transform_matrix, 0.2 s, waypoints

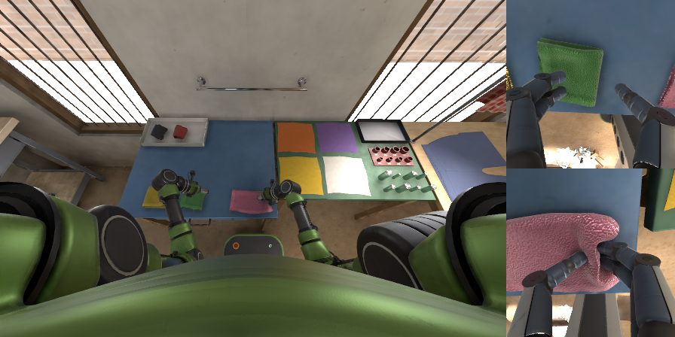R 361 -75 776, 1 9 -100, -8 -99 -10, 14, tips 0 -14 142, 12 16 145, -12 17 145. L 383 294 853, 14 4 -99, -8 -100 -5, 65, tips 0 42 145, 12 -40 146, -12 -40 146. Base. Head 0 63. Camera 95 1 1705, 45 0 -89, 0 -100 0
right matrix: 0.996 -0.084 0.010 0.361 -0.084 -0.992 0.095 -0.075 0.002 -0.095 -0.995 0.776; gripper: 0.014; thumb: 0.000 -0.014 0.142; index: 0.012 0.016 0.145; middle: -0.012 0.017 0.145
left matrix: 0.987 -0.079 0.141 0.383 -0.086 -0.995 0.041 0.294 0.137 -0.053 -0.989 0.853; gripper: 0.065; thumb: 0.000 0.042 0.145; index: 0.012 -0.040 0.146; middle: -0.012 -0.040 0.146
base: 0.000 0.000 0.000
head: 0.001 1.101

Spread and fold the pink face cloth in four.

right matrix: 0.996 -0.084 0.008 0.361 -0.084 -0.992 0.097 -0.074 0.000 -0.098 -0.995 0.774; gripper: 0.019; thumb: 0.000 -0.018 0.145; index: 0.012 0.017 0.146; middle: -0.012 0.018 0.146
left matrix: 0.987 -0.079 0.141 0.383 -0.086 -0.995 0.041 0.294 0.137 -0.052 -0.989 0.853; thumb: 0.000 0.041 0.145; index: 0.012 -0.041 0.146
head: 0.003 1.100
